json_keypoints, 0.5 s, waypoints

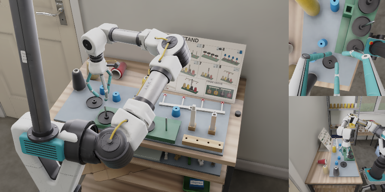R 524 23 99, 0 -2 -100, -94 34 0, 40, tips 0 -26 199, 23 13 200, -23 13 199. Base. Camera -488 -485 1103, 70 22 -68, 26 -96 -4
{"arm": {"points": [524.2, 25.3, 219.0, 552.1, 12.9, 99.2, 495.6, 33.1, 98.9], "thumb": [0.0, -26.3, 199.2], "index": [23.0, 13.4, 199.6], "middle": [-22.8, 12.9, 198.9]}, "base": [0.0, 0.0, 0.000]}

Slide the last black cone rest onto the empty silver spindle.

{"arm": {"points": [548.7, 89.3, 170.5, 577.7, 78.7, 50.6, 520.8, 99.0, 50.3], "thumb": [0.0, -26.3, 199.1], "index": [23.2, 13.4, 199.6], "middle": [-22.7, 12.9, 199.0]}}
